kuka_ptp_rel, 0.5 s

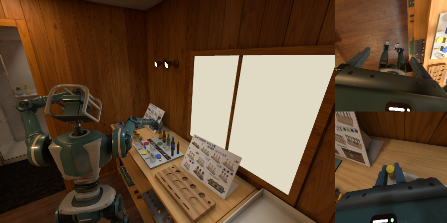R joints 91 3 125 45 -105 -18 -14, 708 -529 147, 61 -46 -64, -60 -80 0, 20. L joints 136 30 -104 94 -50 98 -119, 400 116 435, 0 0 -100, 0 -100 0, 110. Torso joints 467. Base. Camera -795 -366 893, 93 -15 -34, -16 -99 0

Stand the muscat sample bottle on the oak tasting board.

R: PTP_REL {A1 4.35, A2 -1.44, A3 -1.47, A4 3.42, A5 0.45, A6 -2.85, A7 -1.67}
R: GRIP(0.0)
